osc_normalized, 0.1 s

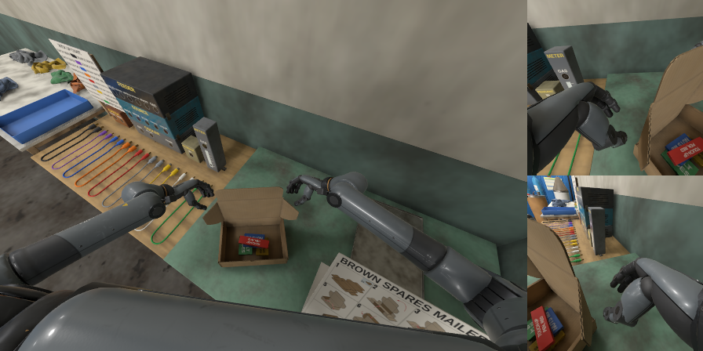R 507 -61 967, -24 47 -85, 90 43 -2, 39, tips 16 19 123, 26 75 125, 6 75 124, -15 75 121. L 448 261 972, -5 -53 -85, -100 8 1, 39, tips 16 -19 124, 26 -74 124, 6 -75 125, -15 -75 121. Base. Camera 124 9 1589, 60 7 -80, 12 -99 0

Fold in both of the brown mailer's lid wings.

[-0.001, 0.006, 0.000, 0.000, 0.000, 0.000, 0.18, 0.000, 0.000, 0.000, 0.000, 0.000, 0.000, 0.000, 0.000, 0.000, 0.000, 0.000, 0.000, 0.000, 0.001, -0.006, 0.000, 0.000, 0.000, 0.18, 0.000, 0.000, 0.000, 0.000, 0.000, 0.000, 0.000, 0.000, 0.000, 0.000, 0.000, 0.000, 0.000, 0.000, 0.000]
